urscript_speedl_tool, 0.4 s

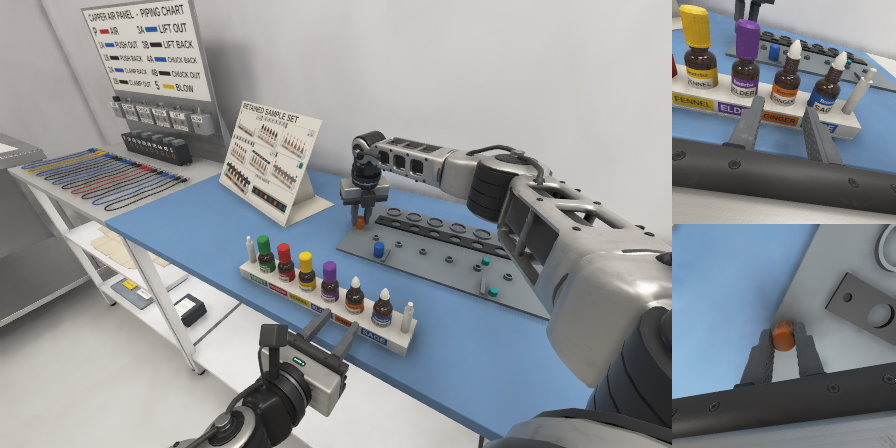R 65 387 611, -4 98 17, 98 0 20, 22. L 4 377 278, 50 17 85, 86 0 -51, 42. Base. Camera 423, 0 55 84, 100 0 0

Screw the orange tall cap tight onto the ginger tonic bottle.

speedl(in_tool([-0.038, -0.019, -0.131, 0.01, 0.00, -0.04]), a=5) # right
rq_move(255) # right
speedl(in_tool([0.000, 0.000, 0.000, 0.00, 0.00, 0.00]), a=5) # left
rq_move(159) # left
set_base([0.000, 0.000, 0.000])
